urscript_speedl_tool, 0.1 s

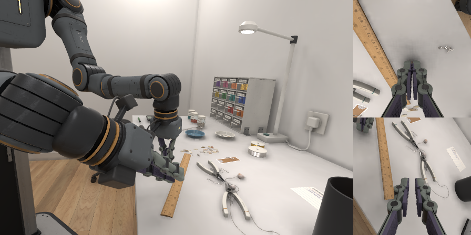R 4 176 301, 62 57 54, 78 -49 -38, 10. L -12 251 495, 7 99 16, -90 0 43, 0. Camera 272, 2 22 98, 100 -7 0

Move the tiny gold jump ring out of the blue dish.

speedl(in_tool([0.000, 0.000, 0.000, 0.00, 0.00, 0.00]), a=5) # right
rq_move(231) # right
speedl(in_tool([0.002, 0.002, 0.009, 0.00, 0.00, 0.00]), a=5) # left
rq_move(255) # left
